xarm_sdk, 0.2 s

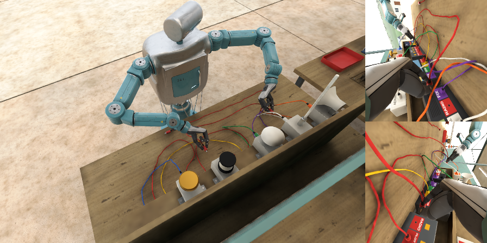R 584 -134 96, 75 -4 -66, 5 100 0, 3, tips 16 33 124, 16 58 126, 7 45 63. L 585 294 134, 77 2 -64, -3 100 0, 2, tips 15 -35 124, 16 -60 125, 6 -45 63. Base. Camera 975 -401 995, -54 22 -81, 47 88 -7
right.set_servo_cartesian([584.1, -134.2, 96.3, -179.9, 48.9, 177.3])
right.set_gripper_position(29)
right.move_thumb(15.5, 33.1, 123.9)
right.move_index(16.1, 58.1, 125.6)
right.move_middle(6.6, 44.9, 63.4)
left.set_servo_cartesian([585.4, 294.4, 134.1, 179.9, 50.0, -178.4])
left.set_gripper_position(20)
left.move_thumb(15.0, -35.1, 123.9)
left.move_index(15.6, -59.6, 125.0)
left.move_middle(6.1, -45.0, 62.7)
base.move(0.0, 0.0, 0.0)

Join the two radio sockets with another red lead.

right.set_servo_cartesian([613.8, -132.0, 74.3, -179.9, 48.9, 179.8])
right.set_gripper_position(2)
right.move_thumb(16.5, 48.1, 119.9)
right.move_index(18.1, 44.1, 120.6)
right.move_middle(6.5, 44.8, 64.0)
left.set_servo_cartesian([615.0, 302.5, 102.2, 179.9, 50.0, -181.4])
left.set_gripper_position(0)
left.move_thumb(17.0, -50.1, 118.9)
left.move_index(17.7, -46.3, 120.4)
left.move_middle(6.0, -45.0, 62.6)
base.move(0.0, -0.1, 0.0)
